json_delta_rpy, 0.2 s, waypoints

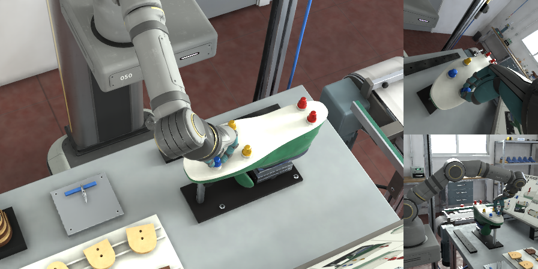R 524 -1 194, 0 0 -100, -26 97 0, 8, tips 13 27 104, 20 47 105, 6 50 105. Base. Camera 1105 -370 1223, -51 29 -81, 44 90 5

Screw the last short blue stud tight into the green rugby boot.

{"arm": {"position": {"x": 0.0, "y": 0.5, "z": -0.3}, "rotation": {"roll": -0.2, "pitch": -0.6, "yaw": -24.6}, "grip": 0.00, "thumb": {"thumb_x": 0.5, "thumb_y": 10.1, "thumb_z": -3.1}, "index": {"index_x": -0.8, "index_y": -4.2, "index_z": -1.3}, "middle": {"middle_x": -0.3, "middle_y": -4.6, "middle_z": -1.8}}}
